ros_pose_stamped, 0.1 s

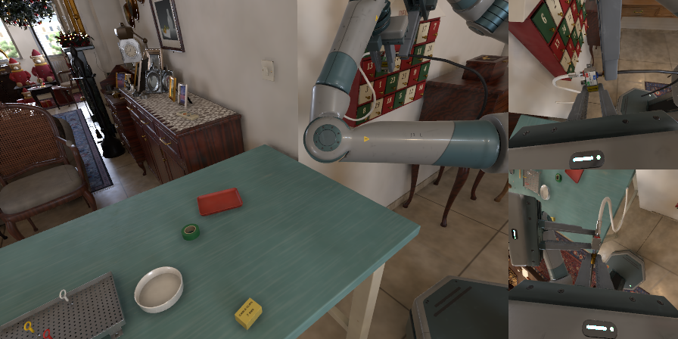R 476 201 428, -22 44 -87, 32 -81 -49, 11. L 502 240 395, 24 -64 -73, -92 -39 4, 24. Camera -71 964 580, 78 -35 -51, -46 -88 -9
right_pose: {position: {x: 0.4763, y: 0.2009, z: 0.4275}, orientation: {x: -0.949, y: -0.188, z: 0.066, w: 0.243}}
right_gripper: {position: 0.0115}
left_pose: {position: {x: 0.5023, y: 0.2405, z: 0.3955}, orientation: {x: 0.779, y: -0.509, z: 0.295, w: 0.217}}
left_gripper: {position: 0.0238}

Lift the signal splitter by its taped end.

right_pose: {position: {x: 0.4822, y: 0.2034, z: 0.4268}, orientation: {x: -0.949, y: -0.188, z: 0.066, w: 0.243}}
right_gripper: {position: 0.0000}
left_pose: {position: {x: 0.5022, y: 0.2404, z: 0.3957}, orientation: {x: 0.778, y: -0.509, z: 0.296, w: 0.217}}
left_gripper: {position: 0.0009}
